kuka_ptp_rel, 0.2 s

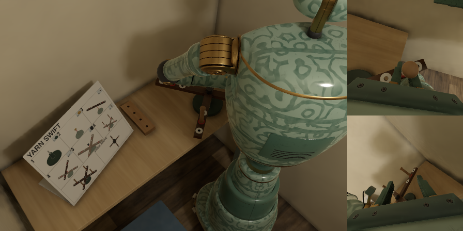R joints -3 35 -47 108 -119 -6 -1, 358 -48 230, 69 72 -12, 53 -61 -59, 62. L joints 34 35 -92 112 19 -63 -107, 305 37 126, 44 -40 -80, -67 -74 1, 17. Torso joints 524. Base. Camera -690 325 1261, 60 4 -80, 7 -100 0

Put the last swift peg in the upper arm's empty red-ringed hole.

R: PTP_REL {A1 0.11, A2 0.07, A3 -0.11, A4 -0.07, A5 0.05, A6 -0.11, A7 0.12}
L: PTP_REL {A1 0.26, A2 0.17, A3 0.15, A4 0.92, A5 0.74, A6 -0.92, A7 0.07}
L: GRIP(0.0)
